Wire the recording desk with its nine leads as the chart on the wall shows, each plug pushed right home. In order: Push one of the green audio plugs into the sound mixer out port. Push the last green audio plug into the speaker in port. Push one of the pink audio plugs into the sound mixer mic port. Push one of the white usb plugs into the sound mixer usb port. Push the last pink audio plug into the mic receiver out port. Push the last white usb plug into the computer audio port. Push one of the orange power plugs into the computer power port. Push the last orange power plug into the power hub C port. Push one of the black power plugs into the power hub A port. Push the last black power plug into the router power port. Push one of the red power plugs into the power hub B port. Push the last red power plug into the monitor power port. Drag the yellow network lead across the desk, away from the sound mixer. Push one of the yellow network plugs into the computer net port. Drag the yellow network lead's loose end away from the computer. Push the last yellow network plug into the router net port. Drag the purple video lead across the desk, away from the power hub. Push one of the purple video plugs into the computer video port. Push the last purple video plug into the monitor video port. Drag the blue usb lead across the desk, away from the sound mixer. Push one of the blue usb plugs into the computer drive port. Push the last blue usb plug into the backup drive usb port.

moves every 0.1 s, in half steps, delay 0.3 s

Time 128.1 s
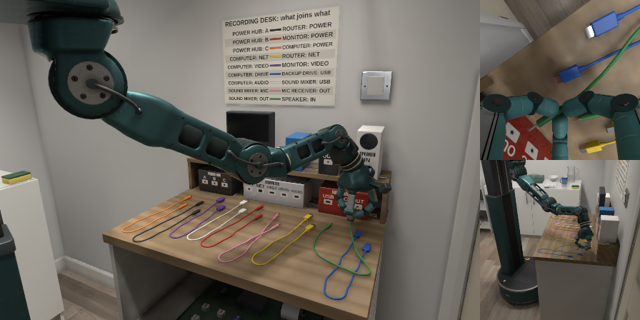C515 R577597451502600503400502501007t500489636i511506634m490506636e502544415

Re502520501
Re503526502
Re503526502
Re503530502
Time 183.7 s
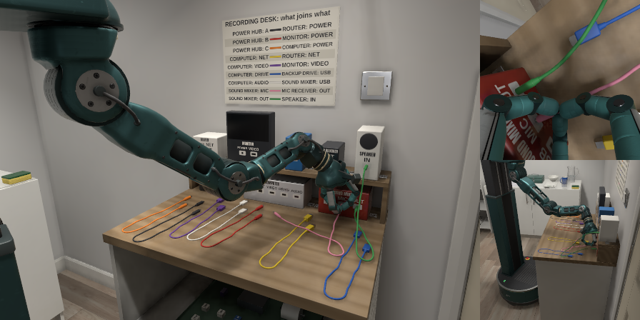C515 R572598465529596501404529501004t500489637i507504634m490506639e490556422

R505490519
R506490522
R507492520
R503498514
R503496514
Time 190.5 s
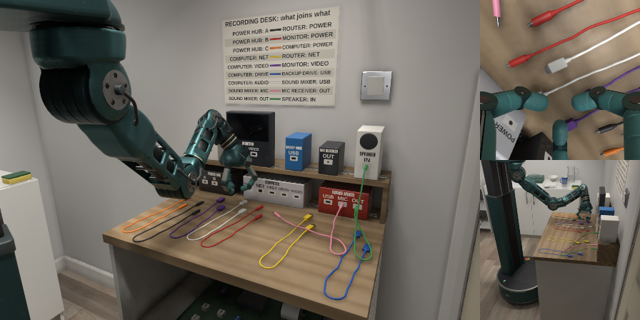C515 R494591498500600499400500502031t500476636i521512637m479512637e458558440

hold
R513526494503506499500
R522552490503512499500
R523562488501512498500
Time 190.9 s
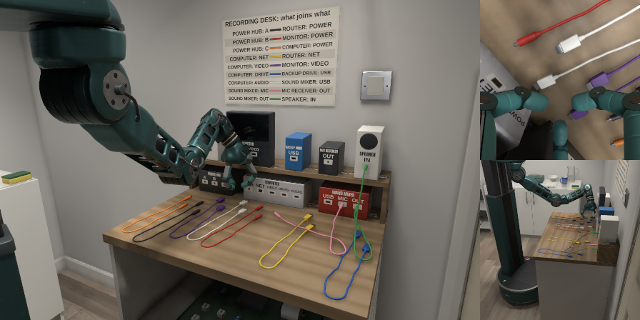C515 R494591502500600500400500502031t500476636i521512637m479512637e458555443

R516552493501508498500
R507540497
R501530498
R500520500
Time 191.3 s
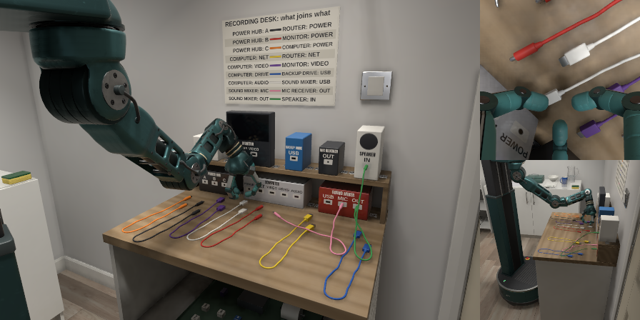C515 R498602500501600500400501509031t500476636i521512637m479512637e460558440

R500514500
hold
hold
hold
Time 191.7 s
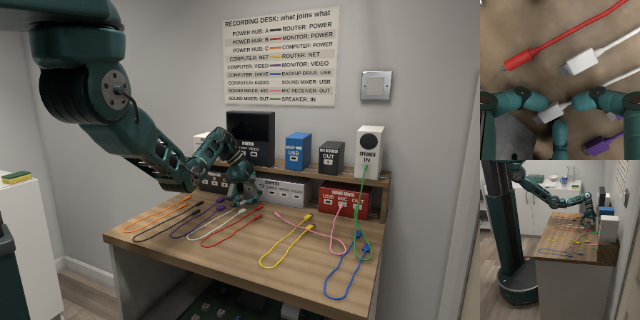C515 R498606500501600501401501510031t500476636i521512637m479512637e460558439

Rt500506500i496498500m505497499
Rm505497500
Rt500505500
Rt500503500i496498501m504498500
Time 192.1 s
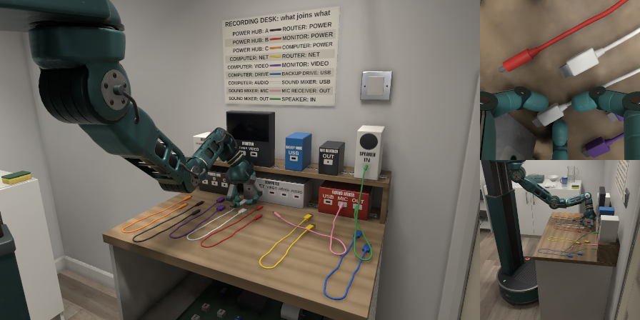C515 R498606500501600501401501510031t500476636i521512636m480512637e459558439

Rt500503500m501500500
Rt500498500i498499501
Rt500502498i496498498m505497497
Rt500505497i493496496m509495495
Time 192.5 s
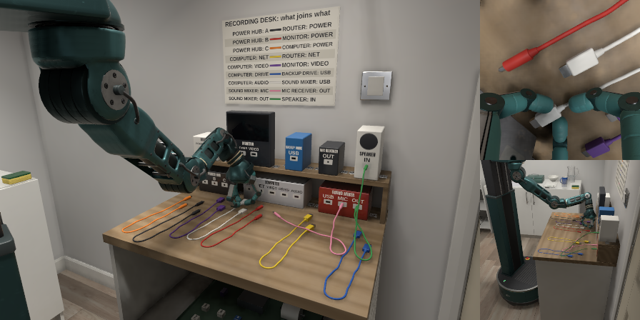C515 R498606500501600501400501510021t500482637i517510637m484509637e459558439

Rt500507496i491495494m510494494
hold
R500504500508500495500t500508495m510494493
R500504500519500488500
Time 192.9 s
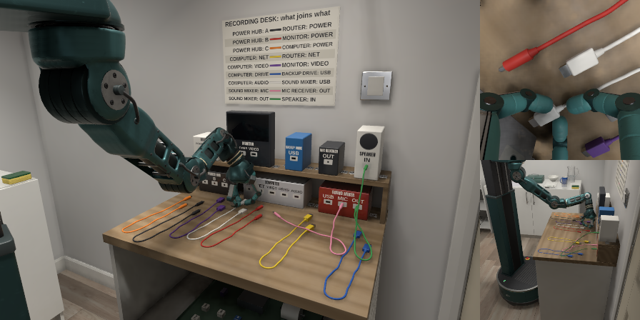C515 R498606500501600501400501510016t500482637i512507634m485509637e459558439

R498504499528500480500
R498504499532500477500
R498502499525500482500
R500500500512500491500
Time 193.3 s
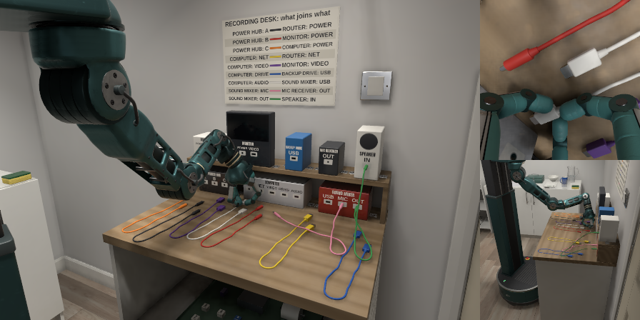C515 R498607500508599512401507510013t500482637i508504631m485509637e457565434

R502496501
R502486501
R502470501
R500454500t500508495i500500501m511493493
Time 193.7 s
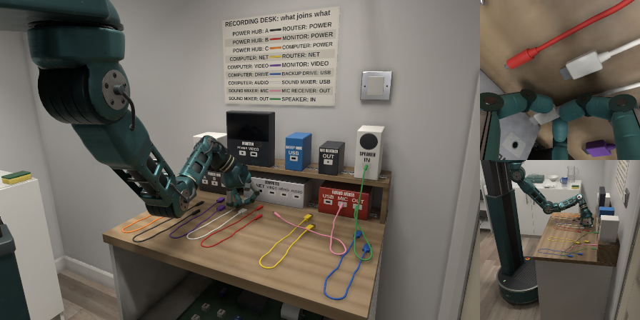C515 R498606500516596523402514512013t500482637i508504630m485509637e454570428

R498456499
hold
R500494500500500500500
hold
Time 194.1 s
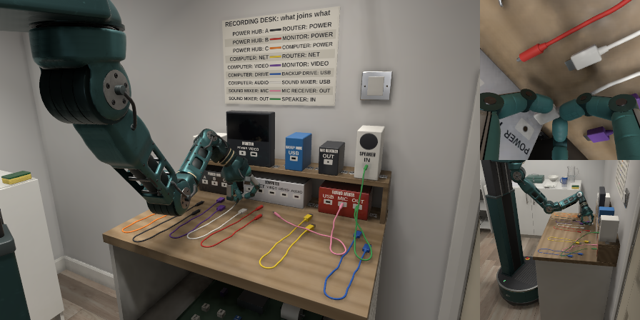C515 R498599500516596523402514512013t500482637i508504631m485509637e454569429

hold
R507458484499500502500
R514416469496498502500
R520390463496496502500
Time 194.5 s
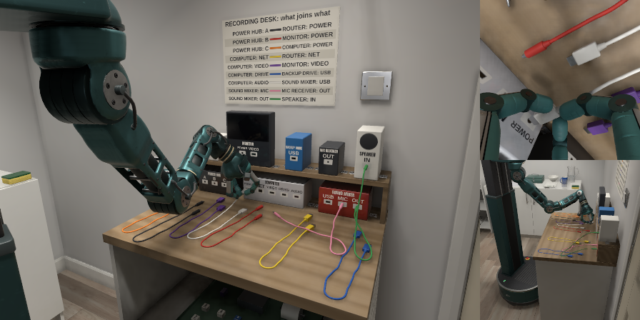C515 R498598500516596523402514512013t500482637i508504631m485509637e454569430

R521394461493496503500
R528398456493496503500
R539410454493494503500
R562436446495494504500
